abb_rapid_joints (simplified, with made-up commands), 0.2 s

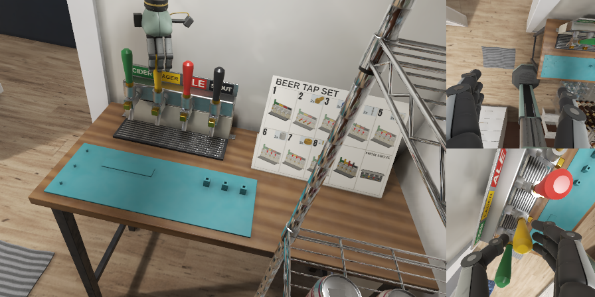R joints 105 27 -127 69 -66 23 -77, 651 -275 275, 0 0 -100, -87 -49 0, 39, tips 0 -29 145, 23 27 146, 0 28 147, -23 28 146. L joints 143 19 -128 93 -72 48 -115, 537 145 543, 0 0 -100, 0 -100 0, 126, tips 0 76 145, 23 -74 147, 0 -74 147, -23 -74 147. Torso joints 898. Base. Camera -111 -552 671, 75 5 -66, 17 -98 12
T_ROB_R: MoveAbsJ [105.2,26.9,-127.1,68.8,-66.0,23.0,-77.1], v10, fine, tool0;
T_ROB_R: g_MoveTo 39.4;
T_ROB_R: Set_thumb [0.0,-29.3,145.3];
T_ROB_R: Set_index [23.0,27.1,146.3];
T_ROB_R: Set_middle [0.0,27.8,146.8];
T_ROB_R: Set_ring [-23.0,27.6,146.5];
T_ROB_L: MoveAbsJ [143.1,19.1,-127.8,93.3,-72.1,48.0,-115.1], v10, fine, tool0;
T_ROB_L: g_MoveTo 126.1;
T_ROB_L: Set_thumb [0.0,75.7,144.9];
T_ROB_L: Set_index [23.0,-74.0,146.6];
T_ROB_L: Set_middle [0.0,-74.0,146.6];
T_ROB_L: Set_ring [-23.0,-74.0,146.6];
Set_torso [898.0];
Set_base [0.0,0.0,0.0];

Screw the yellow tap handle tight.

T_ROB_R: MoveAbsJ [105.5,26.5,-128.0,68.6,-65.5,24.3,-103.4], v20, fine, tool0;
T_ROB_R: g_MoveTo 39.9;
T_ROB_R: Set_thumb [0.0,-29.5,145.2];
T_ROB_R: Set_index [23.0,26.7,146.6];
T_ROB_R: Set_middle [0.0,27.7,146.8];
T_ROB_R: Set_ring [-23.0,27.8,146.4];
T_ROB_L: MoveAbsJ [143.1,19.1,-127.8,93.2,-72.2,48.1,-115.2], v10, fine, tool0;
Set_base [0.1,0.0,0.0];
